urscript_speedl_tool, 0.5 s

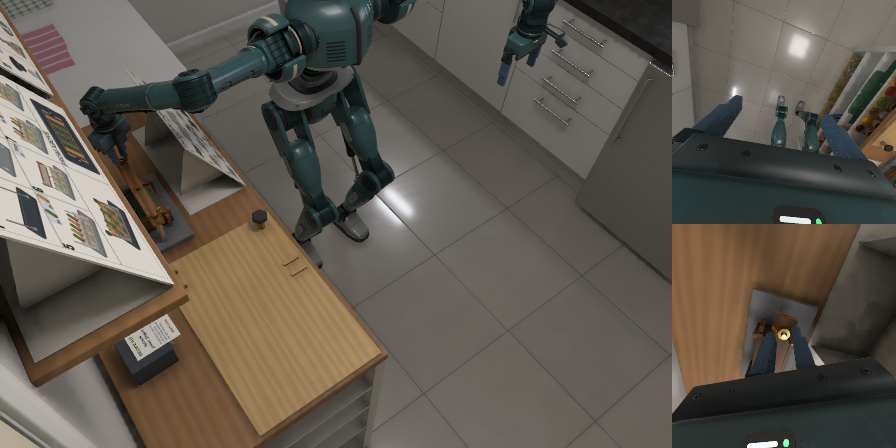R -603 1241 1129, 0 100 0, 44 0 90, 23. L 481 1011 1231, 0 100 0, -76 0 -65, 110. Base. Camera 1403, 1 81 59, 100 -1 0

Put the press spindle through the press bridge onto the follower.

speedl(in_tool([-0.079, -0.016, -0.113, 0.01, -0.01, -0.19]), a=5) # right
rq_move(122) # right
speedl(in_tool([0.000, 0.000, 0.000, 0.00, 0.00, 0.00]), a=5) # left
rq_move(0) # left
set_base([0.000, 0.000, 0.000])
